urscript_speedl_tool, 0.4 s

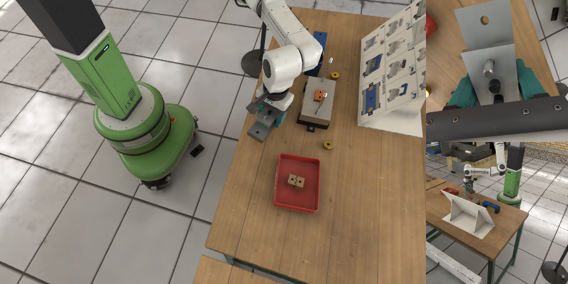R 126 673 453, 1 100 0, -78 1 63, 56. Base. Camera 1561, -7 87 48, 100 8 0

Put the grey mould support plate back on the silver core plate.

speedl(in_tool([-0.048, -0.024, -0.138, -0.01, 0.00, 0.78]), a=5)
rq_move(130)
set_base([0.000, 0.000, 0.000])
